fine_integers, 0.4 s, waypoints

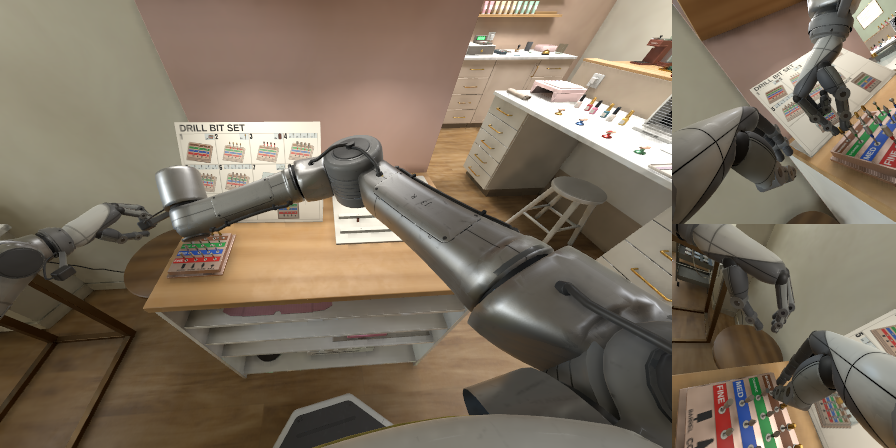R 649 273 56, 6 4 -100, 82 57 7, 0, tips 17 40 135, 18 58 136, 7 47 75, -11 44 66. L 669 382 76, 47 -33 -82, -67 47 -57, 15, tips 16 -35 134, 24 -66 136, 6 -66 135, -11 -67 131. Base. Head -14 45. Camera 134 -16 518, 68 -17 -71, -24 -97 0
64891,27285,5644,14315,27561,937,0,1674,3981,13458,1795,5805,13598,717,4740,7458,-1064,4438,6618,66935,38189,7587,-12673,24501,-7732,1461,1602,-3516,13408,2437,-6579,13560,637,-6615,13542,-1113,-6691,13131,0,0,0,-2440,7850

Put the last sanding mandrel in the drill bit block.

64914,27240,5351,14316,27553,942,0,1766,4426,13347,1860,5337,13455,714,4736,7506,-1062,4440,6610,66933,38197,7582,-12671,24503,-7716,1434,1553,-3464,13494,2436,-6596,13565,634,-6607,13594,-1116,-6770,13136,-2,3,5,-2418,7844
